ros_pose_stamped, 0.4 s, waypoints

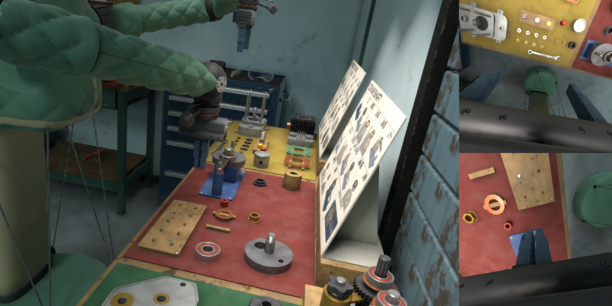R 636 -259 107, -1 -1 -100, -100 2 1, 4. L 636 224 361, 0 0 -100, 0 -100 0, 110. Base. Camera 847 -1135 475, -15 93 -35, 97 20 11
right_pose: {position: {x: 0.6359, y: -0.2593, z: 0.1074}, orientation: {x: 0.700, y: -0.714, z: 0.001, w: 0.005}}
right_gripper: {position: 0.0045}
left_pose: {position: {x: 0.6355, y: 0.2243, z: 0.3611}, orientation: {x: -1.000, y: -0.001, z: 0.002, w: 0.001}}
left_gripper: {position: 0.1100}
base: {forward: 0.0000, left: 0.0000, turn_left: 0.000}

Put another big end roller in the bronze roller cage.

right_pose: {position: {x: 0.6689, y: -0.1468, z: 0.1428}, orientation: {x: 0.700, y: -0.714, z: 0.001, w: 0.003}}
right_gripper: {position: 0.0000}
left_pose: {position: {x: 0.6349, y: 0.2257, z: 0.3619}, orientation: {x: -1.000, y: -0.001, z: 0.001, w: 0.001}}
base: {forward: 0.0001, left: -0.0002, turn_left: 0.000}
